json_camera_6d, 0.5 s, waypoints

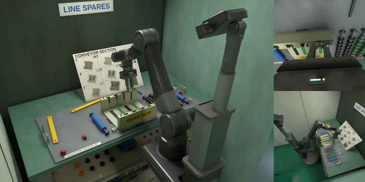R -47 -23 1564, 10 94 32, 83 -26 49, 23. Base. Camera 873, 1 -87 -49
{"arm": {"position": [-0.047, -0.023, 1.564], "rotation": [-0.543, -0.217, 0.811, 0.833, -0.258, 0.489], "gripper": 0.023}, "base": [0.000, 0.000, 0.000]}

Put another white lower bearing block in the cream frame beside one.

{"arm": {"position": [-0.044, -0.014, 1.564], "rotation": [-0.550, -0.416, 0.725, 0.835, -0.259, 0.485], "gripper": 0.000}, "base": [0.000, 0.000, 0.000]}
